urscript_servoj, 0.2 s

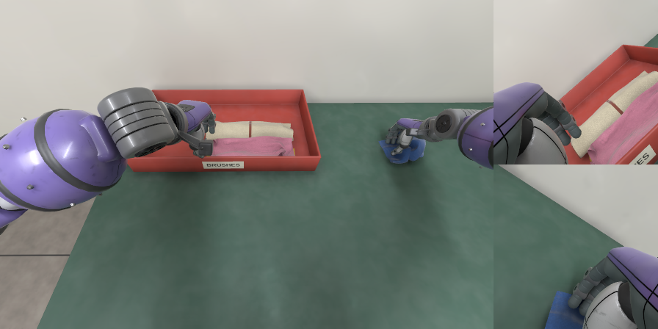R joints 89 52 -101 47 99 -23 2, 600 -473 18, 0 0 -100, 99 -12 0, 33, tips 15 23 124, 21 71 125, 4 71 125, -12 71 122. L joints 66 44 -56 131 25 -84 56, 469 94 187, 17 -3 -99, -96 20 -17, 50, tips 15 -14 124, 21 -79 125, 4 -79 125, -13 -79 122. Torso joints 471. Base. Head 0 54. Camera 140 0 550, 59 0 -81, 0 -100 0
servoj([1.5516, 0.9085, -1.7606, 0.8250, 1.7230, -0.4032, 0.0308]) # right
rq_move(166) # right
set_thumb([0.015, 0.023, 0.124]) # right
set_index([0.021, 0.071, 0.125]) # right
set_middle([0.004, 0.071, 0.125]) # right
set_ring([-0.012, 0.071, 0.122]) # right
servoj([1.1514, 0.7688, -0.9750, 2.2843, 0.4402, -1.4631, 0.9854]) # left
rq_move(122) # left
set_thumb([0.015, -0.014, 0.124]) # left
set_index([0.021, -0.079, 0.125]) # left
set_middle([0.004, -0.079, 0.125]) # left
set_ring([-0.013, -0.079, 0.122]) # left
set_torso([0.471])
set_base([0.000, 0.000, 0.0000])
set_head([0.0009, 0.9440])

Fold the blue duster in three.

servoj([1.5501, 0.9111, -1.7613, 0.8291, 1.7220, -0.4013, 0.0328]) # right
rq_move(165) # right
set_thumb([0.015, 0.022, 0.124]) # right
set_middle([0.003, 0.072, 0.126]) # right
set_ring([-0.013, 0.071, 0.122]) # right
rq_move(121) # left
set_head([-0.0014, 0.9440])
